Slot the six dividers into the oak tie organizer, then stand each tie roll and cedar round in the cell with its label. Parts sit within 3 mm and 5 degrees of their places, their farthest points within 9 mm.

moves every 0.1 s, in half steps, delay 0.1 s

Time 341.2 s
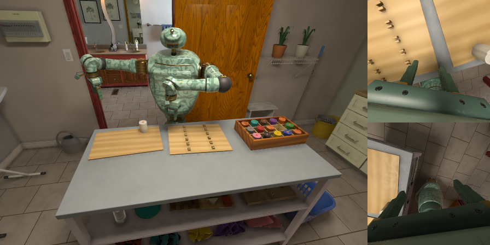C532 R352618520500600500439500579110e341582589 L473639481500600500410500543048e546580477

B504454454
B503461461
B503468469
B503477477
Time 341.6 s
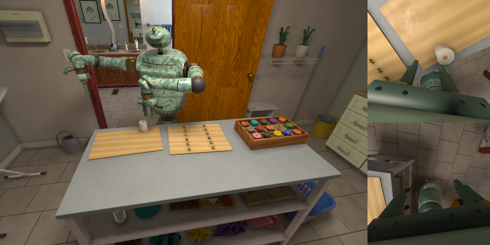C532 R328618538501600500449500586110e325582608 L443639486500600500416500554048e515580472

B502486487
hold
hold
hold
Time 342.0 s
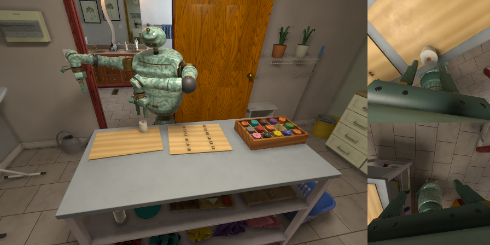C532 R323618542500600500451500587110e322582612 L438639487500600500417500556048e509580472

hold
hold
hold
hold
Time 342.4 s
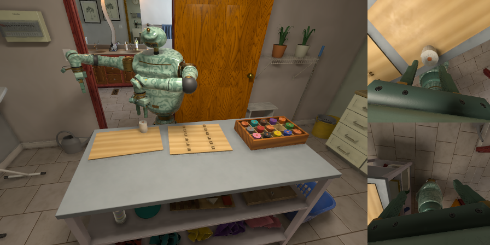C532 R323618542500600500451500587110e322582612 L438639487500600500417500556048e509580472

L498518502500500500514
L497536503
L499542504
L498536502
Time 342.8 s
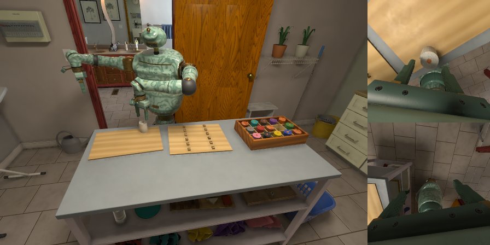C532 R323618542500600500451500587110e322582612 L437645487500600500417500556062e508584472

L500522502
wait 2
L500498500
L500500500
L500510500
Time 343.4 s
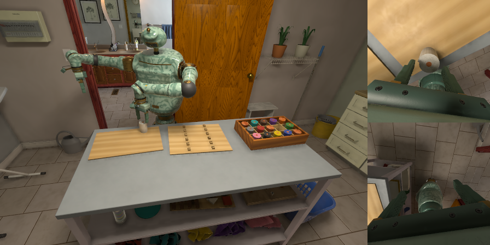C532 R323618542500600500451500587110e322582612 L437648487500600500417500556062e508586472

L500520500
L500528500
L500532502
L500530502
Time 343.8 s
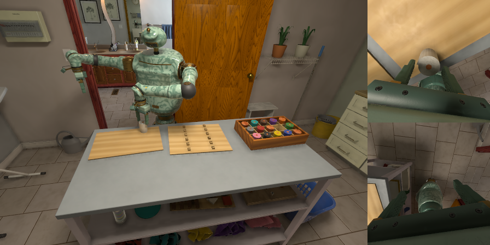C532 R323618542500600500451500587110e322582612 L437653487500600500417500556062e508590472

L500524502
L500514500
hold
hold
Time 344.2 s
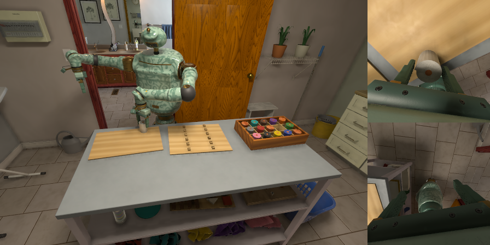C532 R323618542500600500451500587110e322582612 L437657487500600500417500556062e507592472

hold
L500500500500502500479
hold
hold
L502498502500500500497
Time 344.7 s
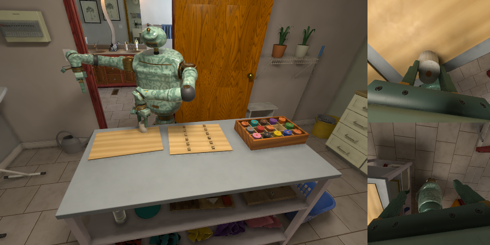C532 R323618542500600500451500587110e322582612 L437657487500600500417500556042e507593472

hold
hold
hold
L500478500
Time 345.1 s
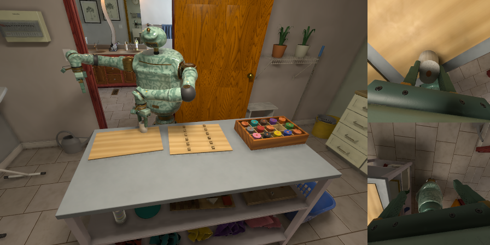C532 R323618542500600500451500587110e322582612 L437657487500600500417500556039e507592472

L500454500
L502428500e502456498
L506416499
L522412487500504500500
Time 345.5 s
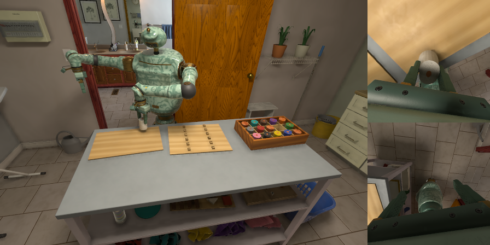C532 R323618542500600500451500587110e322582612 L437646487500600500417500556039e508584472

L542420475500508500500
L563448460500512500500
L579476448500514498500
L586494443500516498500
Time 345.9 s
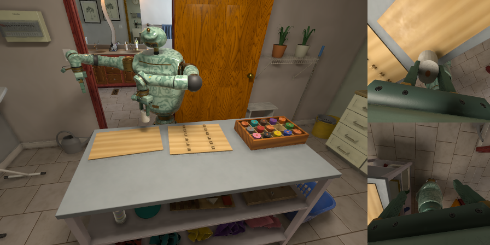C532 R323618542500600500451500587110e322582612 L447632481499600500421499562039e522577473

L586498443502516498500e585520516
L586500445500516500500
L586500445500516498500
L588500442500518498500
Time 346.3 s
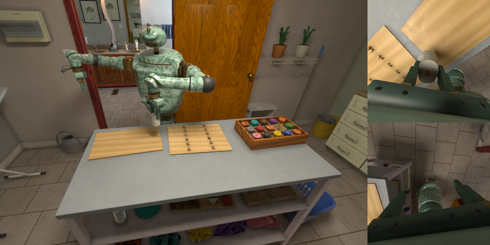C532 R323618542500600500451500587110e322582612 L466632468499600500429499571039e540581477

L586500443500518498500
L586500443500518498500
L586498443500518500500
L586498445498516500500
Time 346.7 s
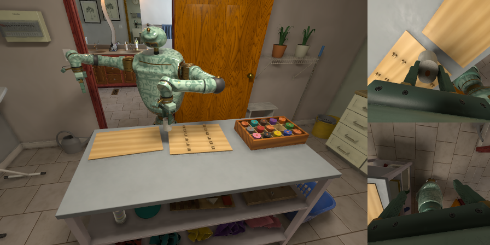C532 R323618542500600500451500587110e322582612 L484632456500600501440500580039e552583484

L586500445498516498500
L586500443500516498500
L580498446500514498500
L571498452500512500500
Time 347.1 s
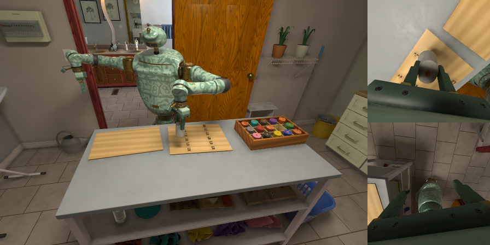C532 R323618542500600500451500587110e322582612 L502632444500600501449499586039e559585489

L561498460498510500500
L551500469498506498500
L536500478500504498500
L520498488
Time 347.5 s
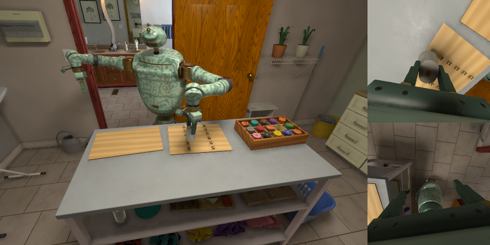C532 R324618542500600500451500587110e322582612 L515632436501600501455500589039e561586490

hold
L500498500
hold
hold
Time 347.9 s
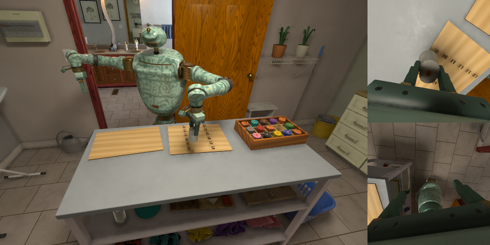C532 R323618542500600500451500587110e322582612 L516632435501600501456500590039e561586490

B499504504
B498512512
B497521521
B496529529
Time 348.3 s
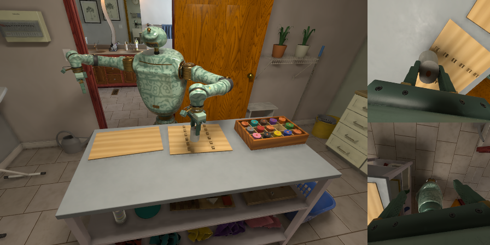C532 R327618538501600500449500586110e326582606 L522632436501600501453500588039e569586493

B495536536
B493543542
B492548547
B491552551
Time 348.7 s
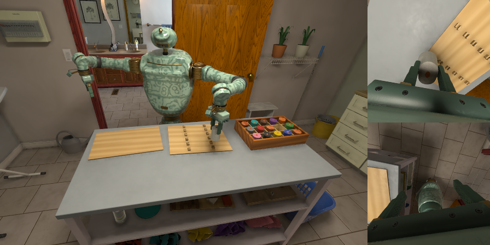C532 R350618520500600500440500580110e342582587 L556632440501600501444500583039e597586503

B490555555
B490557556
B490555555
B490554554
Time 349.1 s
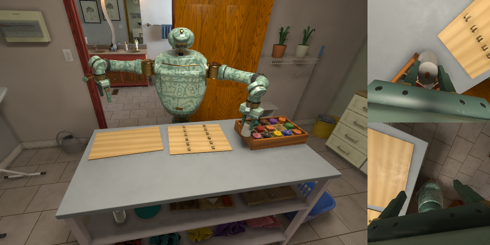C532 R387618500500600500427500569110e368582564 L603632454501600501431500573039e634586523

B491550550
B492546546
B493541541
B495534534
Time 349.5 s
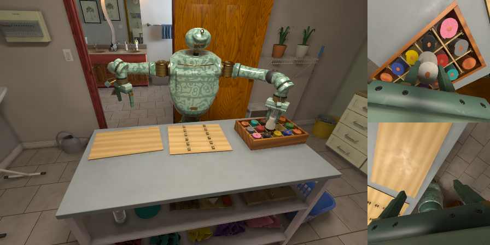C532 R422618487500600500418500558110e393582548 L642633473500600501421500562039e661586544

B496527526
B497518518
B499509509
hold
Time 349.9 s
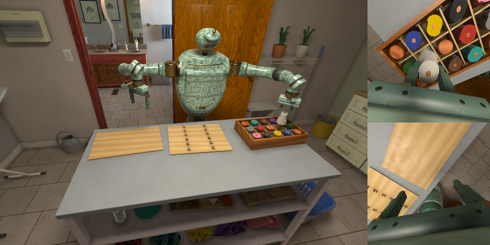C532 R440618483500600500414500552110e404582542 L660633484500600501417500556039e672586554

hold
hold
hold
hold
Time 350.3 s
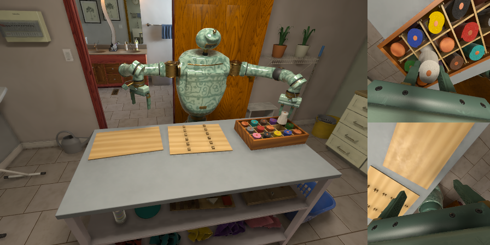C532 R439618482500600500414500552110e404582543 L660632484500600501417500556039e672586554

hold
L499500502
L503514505
L505530506
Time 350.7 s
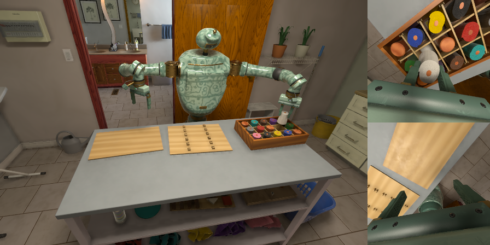C532 R439618482500600500414500552110e404582543 L660633484500600501417500556039e672586554

L505544506
L503554503
L501560503
L499560502498498499500
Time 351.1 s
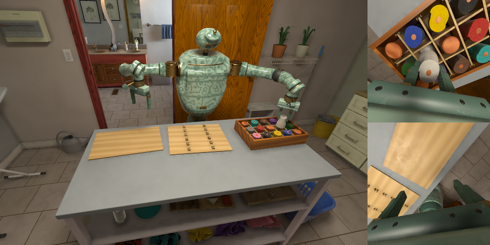C532 R439618482500600500414500552110e404582543 L661643485500600501417500556039e672590556

L499554502
L500546500
L500534500
L499524502
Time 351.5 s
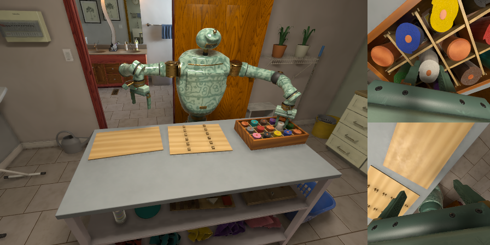C532 R439618482500600500414500552110e404582543 L661654485501600501417500555039e672594556

L499512502
hold
hold
L500498500500500500511
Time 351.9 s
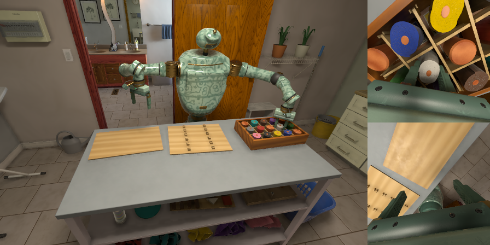C532 R439618482500600500414500552110e404582543 L661657485501600500417500555039e672595556

hold
hold
hold
L501496503
L502478501
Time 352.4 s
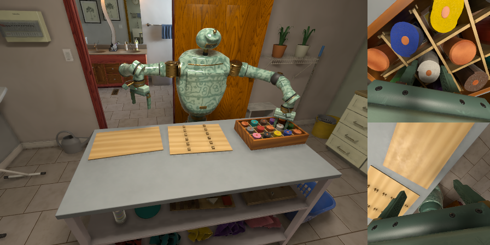C532 R439618482500600500414500552110e404582543 L661656485501600500417500555050e672595556

L500454500
L498428499
L496410501
L485404502
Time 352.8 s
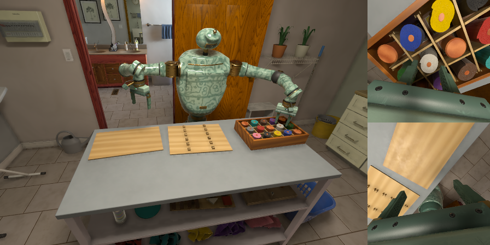C532 R439618482500600500414500552110e404582543 L661643485501600500417500555050e672590556

L468406501
L439432500
L412462500
L397484501
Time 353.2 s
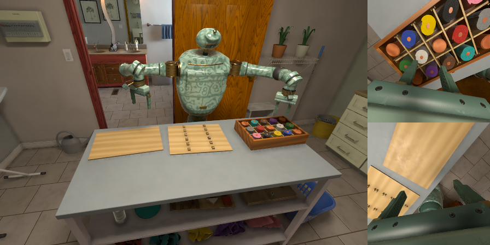C532 R439618482500600500414500552110e404582543 L648628485501600500417501555050e671584552

L394496503
L393500502
L395500501
L395500501
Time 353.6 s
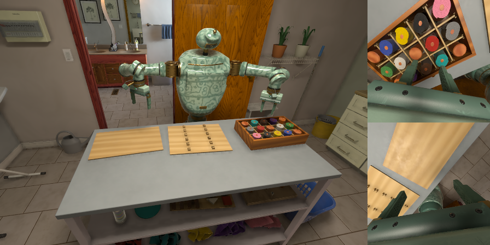C532 R439618482500600500414500552110e404582542 L626628485501600500417501555050e667582543

L394500503
L393498502
L393500502
L395500501
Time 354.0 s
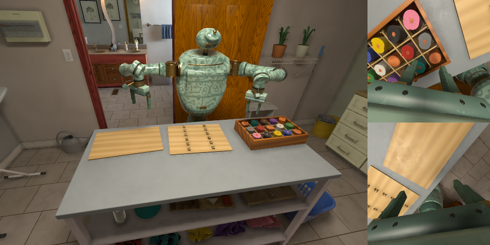C532 R439618482500600500414500552110e404582543 L603628485501600500417501555050e658580531

L395500501
L397498501
L399498502
L410498501
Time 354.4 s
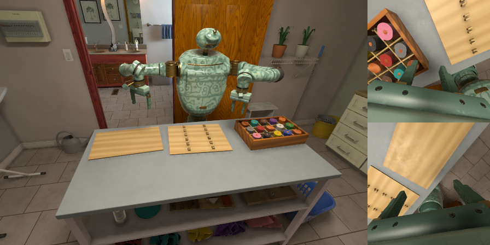C532 R439618482500600500414500552110e404582542 L581628485501600500417501555050e644577518

L422500501
L439500502
L455498503
L477498501
